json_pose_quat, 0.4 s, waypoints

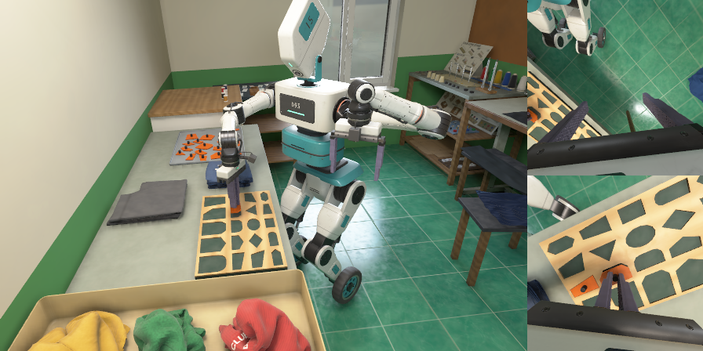R 544 66 835, 0 0 -100, 92 39 0, 13. L 320 430 1014, 0 0 -100, -35 94 0, 128. Base. Camera 1172 1007 1529, -56 -69 -46, -76 65 -4
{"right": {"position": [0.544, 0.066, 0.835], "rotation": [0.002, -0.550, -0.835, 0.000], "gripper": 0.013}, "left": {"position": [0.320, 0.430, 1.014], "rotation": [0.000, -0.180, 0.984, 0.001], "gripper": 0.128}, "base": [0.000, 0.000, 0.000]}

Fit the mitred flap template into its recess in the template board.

{"right": {"position": [0.544, 0.064, 0.827], "rotation": [0.000, -0.557, -0.830, -0.001], "gripper": 0.007}, "left": {"rotation": [0.001, -0.178, 0.984, 0.000]}}
